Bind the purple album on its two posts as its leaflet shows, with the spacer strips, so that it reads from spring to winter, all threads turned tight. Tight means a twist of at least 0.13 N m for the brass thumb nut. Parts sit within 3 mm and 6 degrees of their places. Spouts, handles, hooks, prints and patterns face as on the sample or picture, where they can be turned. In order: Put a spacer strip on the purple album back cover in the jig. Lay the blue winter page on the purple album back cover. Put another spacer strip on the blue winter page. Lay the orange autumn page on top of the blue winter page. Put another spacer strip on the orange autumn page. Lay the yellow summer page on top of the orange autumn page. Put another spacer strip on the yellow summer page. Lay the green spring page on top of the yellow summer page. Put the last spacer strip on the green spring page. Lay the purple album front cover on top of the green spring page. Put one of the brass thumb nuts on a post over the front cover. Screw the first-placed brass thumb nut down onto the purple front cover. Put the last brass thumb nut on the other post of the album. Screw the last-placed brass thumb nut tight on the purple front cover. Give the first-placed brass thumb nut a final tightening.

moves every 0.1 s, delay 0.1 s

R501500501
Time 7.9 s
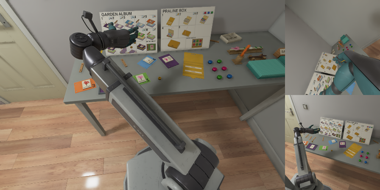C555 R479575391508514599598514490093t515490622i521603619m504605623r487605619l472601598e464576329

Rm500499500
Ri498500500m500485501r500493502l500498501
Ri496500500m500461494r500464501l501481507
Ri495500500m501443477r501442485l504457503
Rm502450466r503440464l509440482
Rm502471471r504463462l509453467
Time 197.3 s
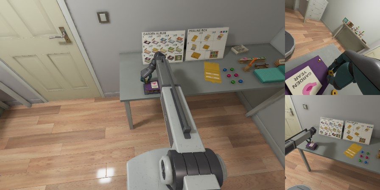C555 R507698422501600499402501480012t514533622i523560622m505560623r492529564l483531557e536642405

R501501500501560500500
R501501500501560500500
R501501500501559500500t502511497
R501501500501558500500
R500501500501554500500
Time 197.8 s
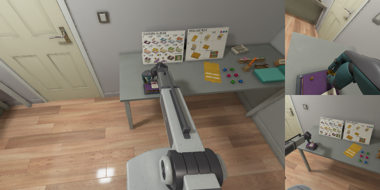C555 R507698422500600498435501576012t515533621i524560622m505560623r492529564l483531557e529641379

R500501501501551500500
R500501501501549499500
R500501501501549499500
R500501501501550499500
R500501501501554499500
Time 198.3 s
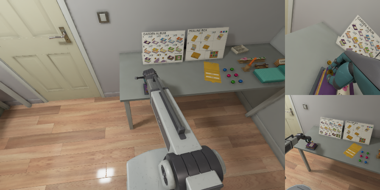C555 R507698422499600499519501598012t515533622i524561622m505560623r492529564l483531557e511641373

R500501501500558499500
R501501501500561499500
R501501501500561499500
R501501501499561499500i499495499m501494498
R501501501499560500500
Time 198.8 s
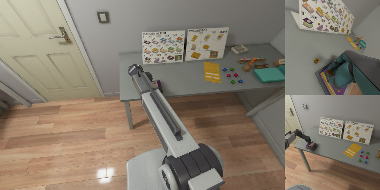C555 R507698422499600501594500534012t515533622i524560622m505559623r492529564l483531557e491642390

R501501501499560500500
R501501501499558500500
R501501501498549499500
R501501501498536500500t501508497i499497499m499495498
R502502501499520500500t500503499i500499500m500498499r500500499
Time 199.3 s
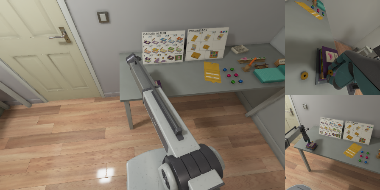C555 R507698422500600500582500442012t515533622i524560622m506560623r492529564l483531557e491643414

R501504500t501500500i500501500m500501500r500500501l500500499
R501504500t501500500r499500500l499500500
R501504501t501500500i500501500m500501500r500500499l500500501
Rt500499500i500501500m500502500r500500499l501500500
Rt500497500i500504500m500504500l501500500
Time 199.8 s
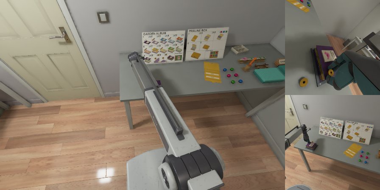C555 R507699422500600500575500433015t515531622i524561623m506561623r492529564l482531556e492643416

R501503500t500493500i500508500m500510500r500500503l500500502
Rt501488500i500510500m501514500l500500508
Rt501487500m501514500r499501509l500501510
Rt501488500m500511500l500501506
R501500501500491500500t500498500m500508501
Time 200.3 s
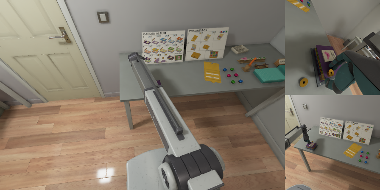C555 R507699422500600500575500434041t516517621i524571623m506576622r491530573l482531565e492644416

R501498501500477500500t499504500r500501503l500501502
R501497501500462500500m500502501r500501503l500501503
R501498501500449500500t500504501m500496501r500501503
R501499500500442500500m500494500r500501503l500500504
R500500500500440499500
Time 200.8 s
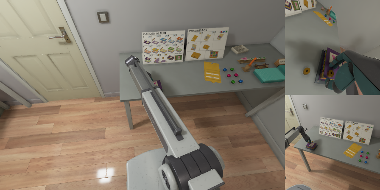C555 R508698423499600499600501497036t515523622i524572623m506575623r491531577l482532568e489642398

R500500500500440499500m500497500
R500499500501439500500
R500499500501439501500
R501500500501440500500
R501500500501442500500
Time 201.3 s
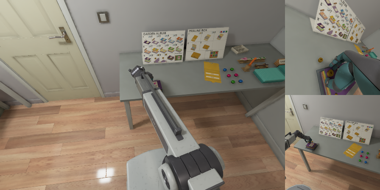C555 R507698423500600498550501586034t515523622i524572623m506572623r492531578l482532570e504642375

R501500500501446501500
R501499501501449501500
R501499501501451501500
R502499501501452501500
R502500501500449501500
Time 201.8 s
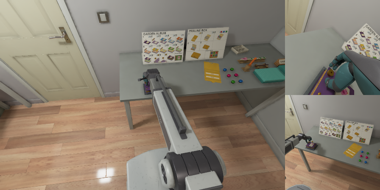C555 R507698422501600499455501589034t515523622i524572623m506572623r492531578l482532570e525642375

R501500501500444501500
R500499502500440501500
R500499501499439501500t500501499m500499500
R501500501499439501500t500505500i500497500m500495500
R501500501499439501500t500505500m500495500
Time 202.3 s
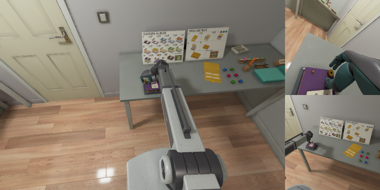C555 R507698422501600501401501515032t515524622i524571623m506571623r492531578l482532570e536642398

R501500501499440500500t500504500i500496500m500495500
R501499501498440500500t500505500i500496500m500495500
R501499501498448500500t500505500m500495500
R500499501498460500500i500496500m500495500
R500500500499476500500t500505500i500496500m500495500
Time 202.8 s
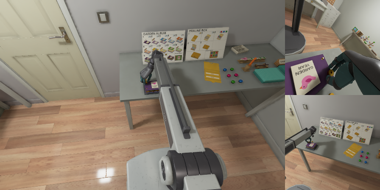C555 R507698422500600501429501429018t516531622i524566623m506563623r492531578l482532570e527643420

R501500500499489500500t499500500i500496500m500499500
Ri500496499
Ri500496499m500500499
hold
Ri499500500
hold
R500500501500510500500
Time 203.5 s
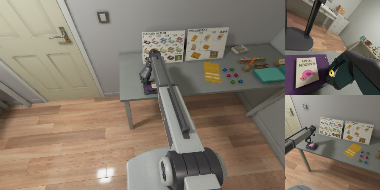C555 R507698422500600500437500423016t515530623i524560622m506563623r492531578l482532570e525643422

R501500501500525500500t500504499i500503501
R501500500500540500500t501509497i500501500m500496499r500499498l501500499
R501500500500551500500t502514495i499497499m500494497r500499496l501499496
R500500500501558501500t502514495i499495499m499492497l502499496
R500499500501560501500r500499496l502499496
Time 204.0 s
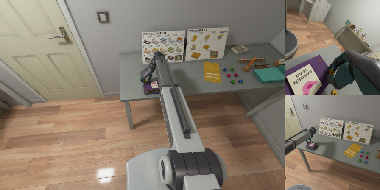C555 R507698422501600499401501484013t515534621i523562622m506562622r492531575l483531567e535643407

R500499500501561501500r500499496l502500496
R500499501501560500500r500499496l501499496
R500499500501559500500r500499496l501499496
R500500500501559500500t500512496r500499496l500500497
R500499500502555500500
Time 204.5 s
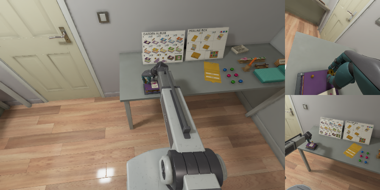C555 R507698422500600498430501572013t515534621i523562623m505562623r492529571l484530561e530642380

R500499501502551499500t500511496i499495498r500499496l500500498
R500499501501549499500
R500499501501549500500r500500496l500501498
R500499501501550500500
R500499502501553499500
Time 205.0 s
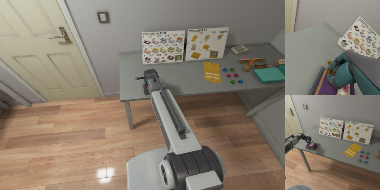C555 R507699422499600499514501599012t515534621i523562622m505562623r492528566l483531557e512642372

R501499502500557498500t499511496r500500497
R501499502500559499500
R501499501500560499500
R502499501499560499500
R502500501499560499500
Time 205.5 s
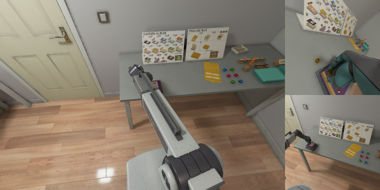C555 R507698423499600501592501540012t515534621i523562622m505562623r492528564l483531557e492642389

R502500500499560499500
R502499500499560500500
R502499500498552500500
R501499500498540500500t500511497i500496500
R501500500498524500500t500505499i500498500m500497499r500500499
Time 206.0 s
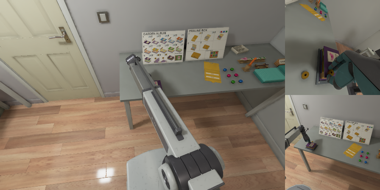C555 R508698423500600501584500445013t514534622i523561622m505561623r492528564l483531557e492643413

R501501499499510500500t501500500i500500499m500501500r500500501
R501502499t501500500i500501500r499500500
R501503499t500500499i500502500m500501500r500500499
Rt500500499m500501500r500500499
Rt500499500i500502500m500502500
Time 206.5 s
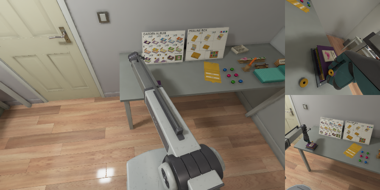C555 R508699422500600500575500433016t515531621i524563622m505562622r492528565l483531557e493643415

Rt500494500i500506500m500508500r500500502l500500502
Rt500490500i500510500m500512500r500500505l499501505
Rt500489500m501512500r499502509l499500506
Rt500490501m501510501l500500509
R501500501500490500500t500497500m501508501r499502507l500501508
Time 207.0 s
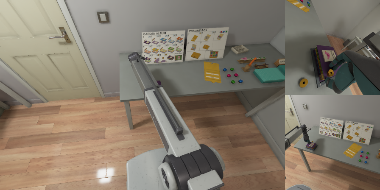C555 R508699422500600500575500433037t515521621i524573622m506572622r492530573l482531564e492644416

R501498501500476500500t500502501i500500501l500501506
R501498501500460500500t500503500m501504501l500501502
R500499501500448500500i500499500m500499501l500500502
R501499500500441500500t500501500i500499500m500495500
R500499500500439500500
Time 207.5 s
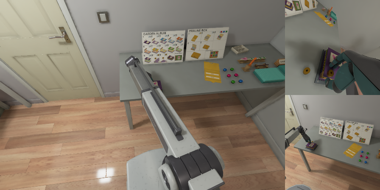C555 R508699423500600499600500499037t515522622i524572623m507576623r491531578l482532569e490643398

R500499501501439499500m500496500l500501502
R500500501501439500500
R501500500501439500500
R501500500501439500500
R500499500501442500500
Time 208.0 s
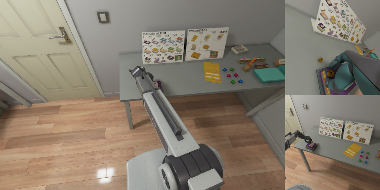C555 R508699423500600498548501587034t515523622i524572623m506572623r491531578l481532570e505642375

R500499500501446501500
R501499501501450501500
R502499501501451501500
R502500501501451501500
R501500501500448501500
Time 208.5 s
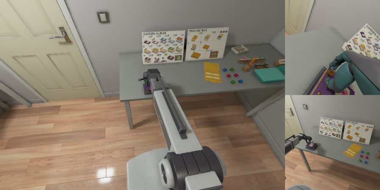C555 R507699422501600499461501592034t515523622i524572623m507572623r491531578l481532570e525642375

R501500501500443500500
R501499502500440501500
R501499502500439501500i500498500m500499500
R501500501499439501500t500504500i500494500m500495500
R501500501499439501500t500505500i500494500
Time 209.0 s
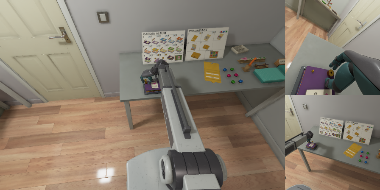C555 R507699422501600500401501513032t515523622i524570623m507570623r491531578l481533570e536642398

R501499501499439501500t500505500i500493500m500495500
R500499501499440500500t500504500i500493499m500495500
R500500501498449500500t500504500i500494499m500495500
R501500501498462500500t500504500i500496499m500494500
R501500501499477500500t500505500m500494500
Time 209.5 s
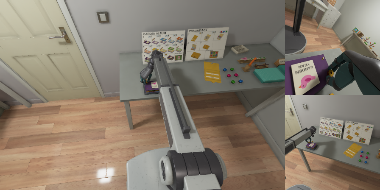C555 R507698422500600500430500429016t516530622i524561622m507562623r491531578l481533570e527643421

Rt499501500i500503501m500499500
Rt500505498i499501500m500497498l501500500
Rt500510496i499497499m499495497r500499496l501499497
Rl502499496
Rm500494498r500499496
